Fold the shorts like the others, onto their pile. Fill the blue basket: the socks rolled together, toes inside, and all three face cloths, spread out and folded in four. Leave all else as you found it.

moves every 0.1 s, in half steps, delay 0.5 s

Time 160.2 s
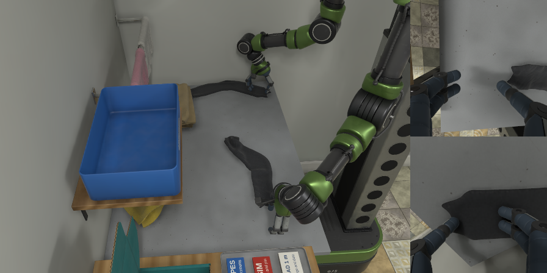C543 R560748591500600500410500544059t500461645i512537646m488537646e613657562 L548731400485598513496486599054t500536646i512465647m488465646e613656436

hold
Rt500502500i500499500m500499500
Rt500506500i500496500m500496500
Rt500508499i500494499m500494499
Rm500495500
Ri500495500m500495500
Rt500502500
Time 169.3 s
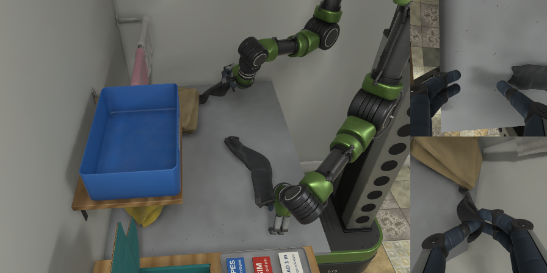C543 R520690524461556573474417550000t500495641i512508645m488508645e604655545 L548731400485598513496486599054t500536646i512465647m488465646e613656436

R519496443494508498500
R514496457496508498500
R510498471496508498500
R505498484
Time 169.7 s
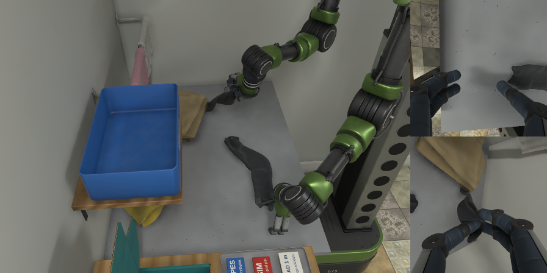C543 R524689509467559574476419554000t500495641i512508645m488508645e599652537 L548731399485598513496486599054t500536646i512465647m488465646e613656436

R504498494
hold
hold
hold
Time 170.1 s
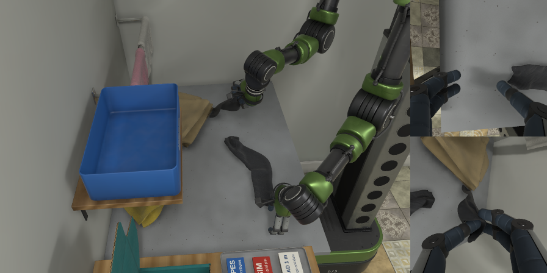C543 R527689500471561574478421557000t500495641i512508645m488508645e597650532 L548731399485598513496486599054t500536646i512465647m488465646e613656436

hold
hold
R502498504
hold
hold
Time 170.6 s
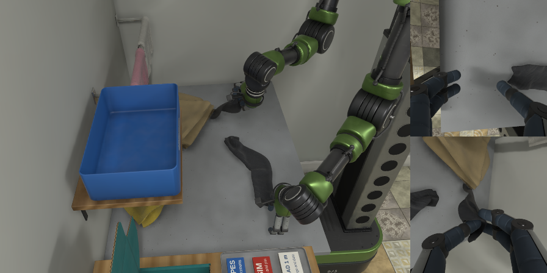C543 R528689498473562574478421558000t500495641i512508645m488508645e596650531 L548731399485598513496486599054t500536646i512465647m488465646e613656436

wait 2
R500498508502498502500
R499498518506494504500
R496496534508492504500
R493496548510490505500
R490494565510488505500
R486494577512486507500
R485492585512486505500
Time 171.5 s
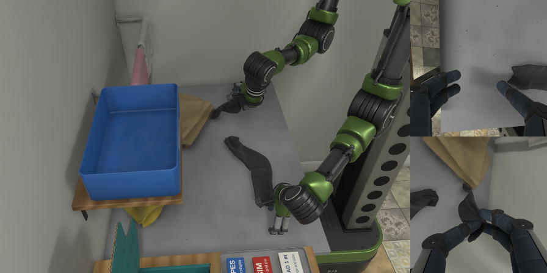C543 R527689499472561574478421557000t500495641i512508645m488508645e597650532 L548731399485598513496486599054t500536646i512465647m488465646e613656436

R485492587514486507500
R485490587512486507500
R485492585512486507500
R487490583512486505500
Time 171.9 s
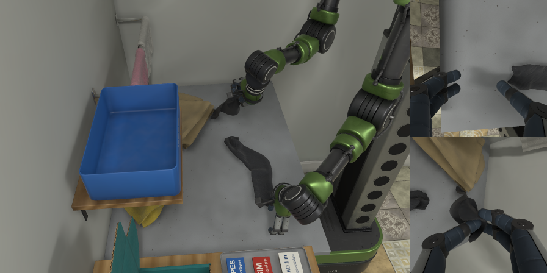C543 R526688506466556575477417552000t500495641i512508645m488508645e600652537 L548731399485598513496486599054t500536646i512465647m488465646e613656436

R489490583512488505500
R489488585510488505500
R487486589508488508500
R487484593508486508500
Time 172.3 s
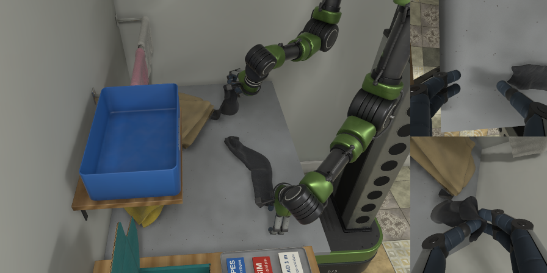C543 R523687520458550576477413544000t500495641i512508645m488509645e605655545 L548731400485598513496486599054t500536646i512465647m488465646e613656436

R487484595508486508500
R489482593510486507500
R489480589510488507500
R491480581510488507500
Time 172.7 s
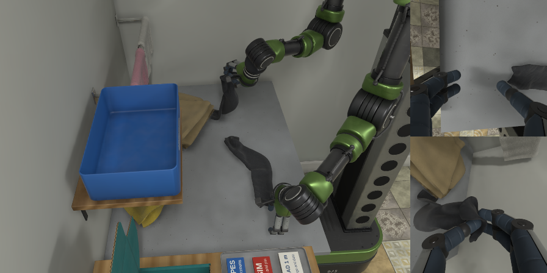C543 R520685533452544576476410537000t500495641i512508645m488509645e611656551 L548731399485598513496486599054t500536646i512465647m488465646e613656436

R492478573508488508500
R493478558508488506500t500514493
R495476546508490506500
R496474532508492506500i500485493
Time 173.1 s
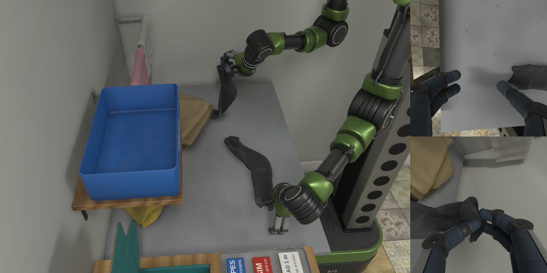C543 R517682548444539574477408531000t500495641i512508645m488509645e619657557 L548731400485598513496486599054t500536646i512465647m488465646e613656436

R497468522508496508500
R497464516506498508500
R499458512506500508500
R499452512508500508500
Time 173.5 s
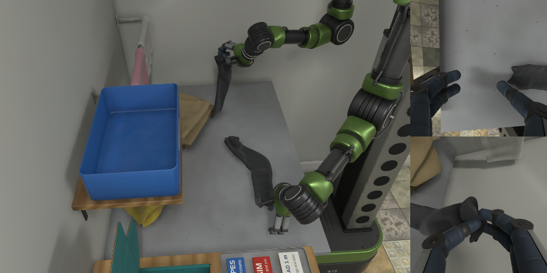C543 R516679559438533571478406525000t500495641i512508645m488509645e624657560 L548731400485598513496486599054t500536646i512465647m488465646e613656436

R499450510508500508500
R499448510508500508500
R498450508506500506500
R500454508506500506500
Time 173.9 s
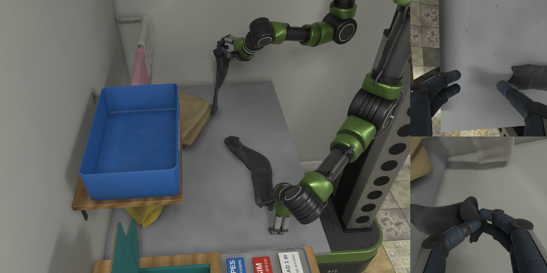C543 R515674563435528571481404521000t500495641i512508645m488509645e626657561 L548731400485598513496486599054t500536646i512465647m488465646e613656436

R500460506506502506500
R502468506
R502478504504500504500
hold
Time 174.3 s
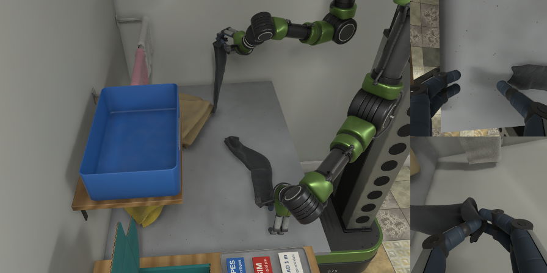C543 R514666564434522572485403516000t500495641i512508645m488509645e625657560 L548731400485598513496486599054t500536646i512465647m488465646e613656436

hold
hold
hold
hold
